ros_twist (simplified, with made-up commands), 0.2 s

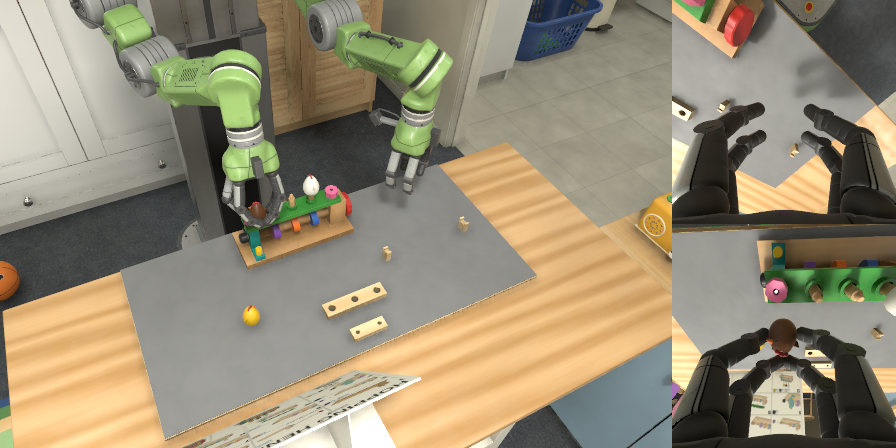R 494 -83 157, 26 -2 -96, 0 100 -2, 26, tips 18 -22 146, 18 20 146, -18 5 146, -18 -7 146. L 490 232 129, 0 0 -100, -61 79 0, 43, tips 18 29 147, 18 -30 147, -18 -29 147, -18 30 147. Base. Camera 1131 -249 869, -59 30 -75, 43 90 2

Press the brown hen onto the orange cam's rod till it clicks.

right_twist: {linear: {x: -0.036, y: 0.057, z: 0.023}, angular: {x: -0.01, y: -0.01, z: -1.05}}
right_gripper: {position: 0.012}
right_thumb: {thumb_x: 0.000, thumb_y: 0.000, thumb_z: 0.000}
right_index: {index_x: 0.000, index_y: 0.000, index_z: 0.000}
right_middle: {middle_x: 0.000, middle_y: 0.000, middle_z: 0.000}
right_ring: {ring_x: 0.000, ring_y: 0.000, ring_z: 0.000}
left_twist: {linear: {x: 0.000, y: 0.000, z: 0.000}, angular: {x: 0.00, y: 0.00, z: 0.00}}
left_gripper: {position: 0.043}
left_thumb: {thumb_x: 0.000, thumb_y: 0.000, thumb_z: 0.000}
left_index: {index_x: 0.000, index_y: 0.000, index_z: 0.000}
left_middle: {middle_x: 0.000, middle_y: 0.000, middle_z: 0.000}
left_ring: {ring_x: 0.000, ring_y: 0.000, ring_z: 0.000}
cmd_vel: {linear: {x: 0.000, y: 0.000}, angular: {z: 0.00}}
